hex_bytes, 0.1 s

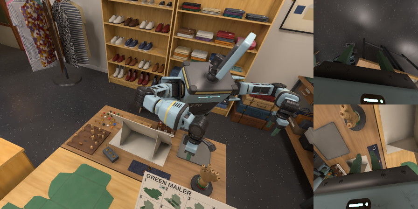R 231 654 460, 3 100 -1, -45 1 -89, 26. L 850 689 723, 0 100 -1, -18 -1 -98, 71. Base. Camera 1703, 6 60 80, 100 -10 0

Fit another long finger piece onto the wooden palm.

800800800800800800C318008008008008008005B67EE76A7A7
